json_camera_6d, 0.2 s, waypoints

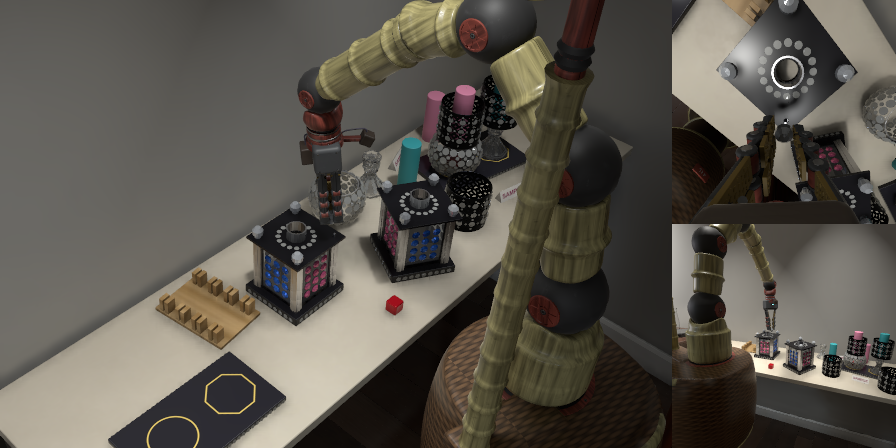R -12 -29 1678, 6 75 66, -12 -65 75, 21. Base. Camera 2056, 5 -76 -65
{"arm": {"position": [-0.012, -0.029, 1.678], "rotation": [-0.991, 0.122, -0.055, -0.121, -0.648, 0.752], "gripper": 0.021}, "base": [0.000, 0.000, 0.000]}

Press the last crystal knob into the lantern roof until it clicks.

{"arm": {"position": [-0.010, -0.029, 1.679], "rotation": [-0.992, 0.116, -0.048, -0.112, -0.648, 0.753], "gripper": 0.000}, "base": [0.001, 0.000, 0.000]}
